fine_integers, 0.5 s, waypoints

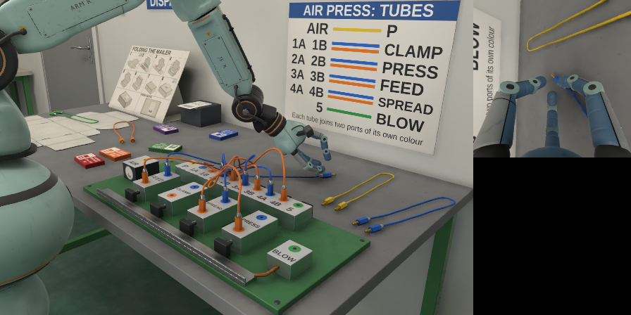R 575 -407 33, 48 -60 -64, -40 50 -77, 22, tips 0 -19 146, 17 10 146, -16 9 146. Base. Camera -382 -778 406, 78 52 -34, 55 -83 0
57454,-40687,3253,-8740,24647,-11587,2194,0,-1920,14581,1672,971,14573,-1584,932,14567,0,0,0

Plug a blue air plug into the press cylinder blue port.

57678,-40923,-114,-7840,24772,-12387,2382,0,-2013,14700,1748,1019,14663,-1770,1002,14692,-10,-12,-4
